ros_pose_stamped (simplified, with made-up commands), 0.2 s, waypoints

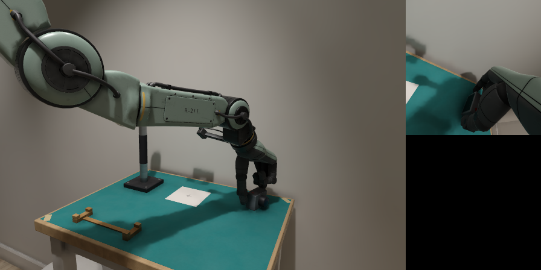R 713 -288 36, -2 -7 -100, 95 -31 0, 43, tips 20 13 149, 20 99 150, 8 52 89, -13 48 79. Camera 36 -457 347, 88 42 -22, 44 -90 3
pose: {position: {x: 0.7126, y: -0.2877, z: 0.0356}, orientation: {x: 0.810, y: 0.586, z: -0.031, w: 0.022}}
gripper: {position: 0.0435}
thumb: {thumb_x: 0.0196, thumb_y: 0.0133, thumb_z: 0.1486}
index: {index_x: 0.0198, index_y: 0.0994, index_z: 0.1500}
middle: {middle_x: 0.0076, middle_y: 0.0524, middle_z: 0.0892}
ring: {ring_x: -0.0133, ring_y: 0.0482, ring_z: 0.0788}

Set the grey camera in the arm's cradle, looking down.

pose: {position: {x: 0.7128, y: -0.2876, z: 0.0350}, orientation: {x: 0.810, y: 0.586, z: -0.030, w: 0.023}}
gripper: {position: 0.0338}
thumb: {thumb_x: 0.0195, thumb_y: 0.0175, thumb_z: 0.1486}
index: {index_x: 0.0198, index_y: 0.0950, index_z: 0.1499}
middle: {middle_x: 0.0082, middle_y: 0.0524, middle_z: 0.0888}
ring: {ring_x: -0.0133, ring_y: 0.0481, ring_z: 0.0790}
